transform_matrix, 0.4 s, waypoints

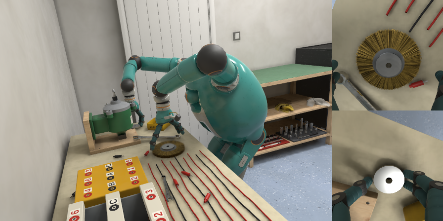R 463 -131 818, -1 -1 -100, -93 -37 1, 56, tips 0 -37 146, 12 36 147, -12 36 147. L 374 225 845, 0 0 -100, 86 50 0, 126, tips 0 93 134, 12 -92 135, -12 -92 135. Base. Camera 613 1166 1282, -25 -92 -29, -95 29 -12
right matrix: 0.370 -0.929 -0.012 0.463 -0.929 -0.370 -0.009 -0.131 0.004 0.014 -1.000 0.818; gripper: 0.056; thumb: 0.000 -0.037 0.146; index: 0.012 0.036 0.147; middle: -0.012 0.036 0.147
left matrix: -0.504 0.864 -0.003 0.374 0.864 0.504 0.003 0.225 0.004 -0.001 -1.000 0.845; gripper: 0.126; thumb: 0.000 0.093 0.134; index: 0.012 -0.092 0.135; middle: -0.012 -0.092 0.135
base: 0.000 0.000 0.000

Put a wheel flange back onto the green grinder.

right matrix: 0.370 -0.929 -0.012 0.463 -0.929 -0.369 -0.009 -0.131 0.004 0.014 -1.000 0.818; gripper: 0.034; thumb: 0.000 -0.028 0.145; index: 0.012 0.028 0.146; middle: -0.012 0.028 0.146
left index: 0.012 -0.093 0.134
